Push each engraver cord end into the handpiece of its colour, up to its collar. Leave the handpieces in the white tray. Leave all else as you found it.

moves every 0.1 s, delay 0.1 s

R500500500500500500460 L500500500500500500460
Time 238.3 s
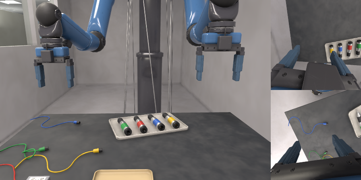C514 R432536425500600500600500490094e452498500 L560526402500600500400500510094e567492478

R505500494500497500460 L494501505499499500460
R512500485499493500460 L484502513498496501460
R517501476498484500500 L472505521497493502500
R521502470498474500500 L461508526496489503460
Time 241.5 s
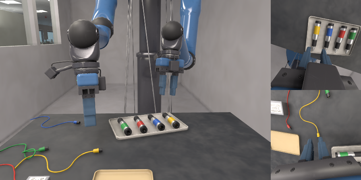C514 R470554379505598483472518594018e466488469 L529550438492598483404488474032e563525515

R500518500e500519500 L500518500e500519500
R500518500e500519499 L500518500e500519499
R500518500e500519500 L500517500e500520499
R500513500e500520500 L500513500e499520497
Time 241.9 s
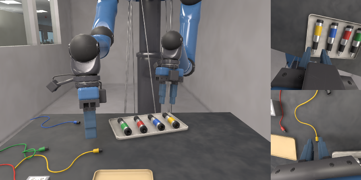C514 R470562379505598483472518594018e466497469 L529558438492598483404488474032e563533514

R500506500e500513500 L500506501e499512498
R500501501
L500500500
hold
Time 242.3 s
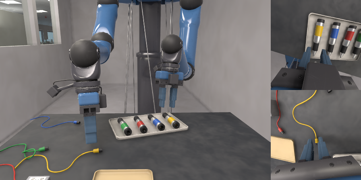C514 R470563379505598483472518594018e466500469 L529559438492598483404488474032e563536514

hold
R500508499 L500510499
R500515498 L499519497
R501515498500501500500 L498519497
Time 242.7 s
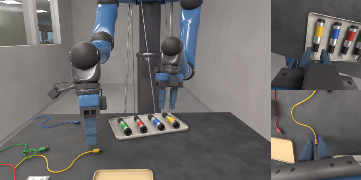C514 R470567379505598483473517595018e466499468 L529565437492598484404488474032e563537515

R501511498 L498515498
R501508499 L499511499
R500505499 L500507499
hold
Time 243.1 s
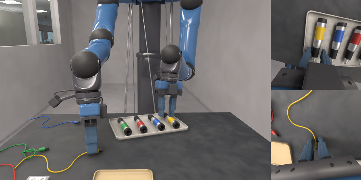C514 R470571378505598483473518595018e466496467 L529569437492598483404488474032e564537516

L500501500
hold
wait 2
R500500501500500500482 L500500500500500500468
hold
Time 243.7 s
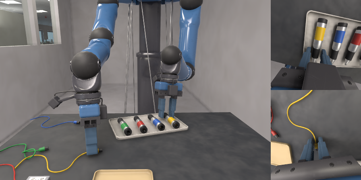C514 R470571378505598483473518595018e466496467 L529569437492598483404488474032e564537516

L500499500
hold
hold
hold
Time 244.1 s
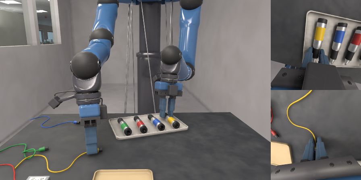C514 R470571378505598483473518595010e466497467 L529569436492598483404488474019e564537516

R501496500501498500500 L500497500499501500500
R503491501502496500500 L500491498498502499500
R511489506504489501500 L500486492493507496500
R522490514507480501500 L499485484486514491500
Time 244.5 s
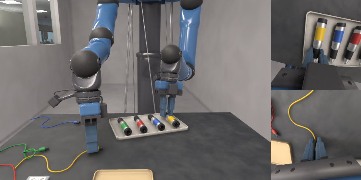C514 R471569379505599485468516594010e467495466 L529567436493598481403489477019e563537515

R531492520510474500500 L499486477481518487500
R535494524511472500500 L499489473479520484500
R538493526510473499500 L498492469480520483500
R539491528509474497500 L497493467481519481500
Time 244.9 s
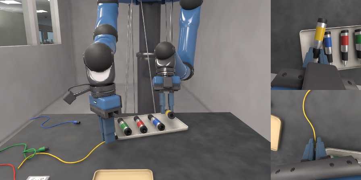C514 R485565388507600502435503576010e474493465 L528561425504589455400507505019e562537517

R538487528509476496500 L496492465481517480500
R538484529508478496500 L495490465482516479500
R535483527507482496500 L495488467485513481500
R529487523505487497500 L495488473489509485500
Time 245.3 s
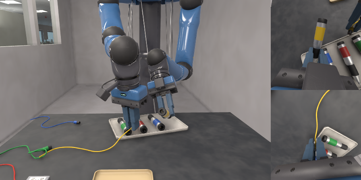C514 R502559400509598516412500548010e481497469 L526558410514572432411540524019e559536514

R519491515503493498500 L496490482493505490500
R508496506 L498495493497502496500
R501499502
L500500500
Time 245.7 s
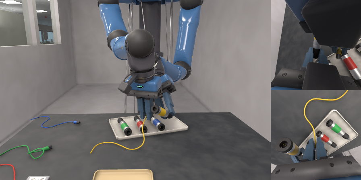C514 R509556405509597521408500540010e483498470 L525555403517564425419552526019e558535512

hold
hold
hold
R488498493 L502493504499497494500
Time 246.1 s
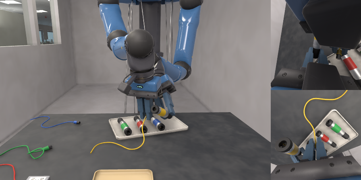C514 R509556405510597521408500540010e483498470 L525555403517564425418552525019e558535512

R474495486498500502500 L505487509498494488500
R461493481495502508500 L505483514497491482500
R457492478492503513500 L505484519497488478500
R474488479489505518500 L503494526498487477500
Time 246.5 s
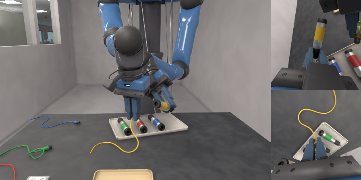C514 R492553396497599513411491544010e479495467 L527548410546552428434574512019e553534512

R499484482486505521500 L500506531499487479500
R525483490486504520500 L497513526500491486500
R541485498488504516500 L494514517500495492500
R540490504491503512500 L496509508
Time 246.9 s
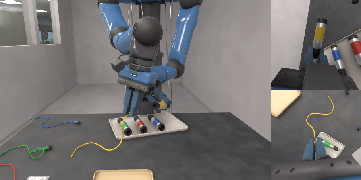C514 R503547393471596495418478553010e490494470 L526554420563541434449586504019e548533512

R530495507493502508500 L498503503
R516499507496501504500 L499501501
R506500506
R501500503
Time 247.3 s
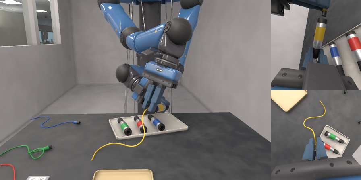C514 R509546395465593491420476555010e496495473 L526554420563541434449586505019e548533512

hold
hold
hold
L500499500
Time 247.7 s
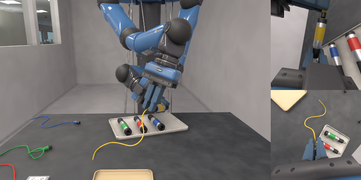C514 R509547395466593491420476555010e496496473 L526554420563541434449586505019e548533512

hold
hold
R500500501
R501500502
R503501504
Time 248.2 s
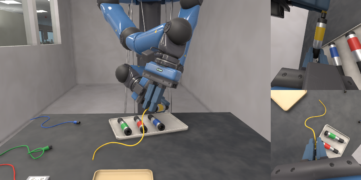C514 R510547396466593491420476555010e497496473 L525554420563541434449586505019e548533512

R503501505
R503501505
R503501505
R503501506
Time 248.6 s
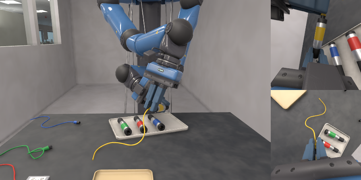C514 R511547397465593491420476555010e497498475 L526554420563541434449586505019e548533512

R503502506
R504502507
R504502508
R505502509
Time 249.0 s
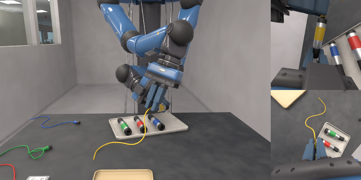C514 R512547398465593489420476555010e497499476 L526554421563541434449586505019e548533513

R505503510
R505503510
R505503509
R506503510
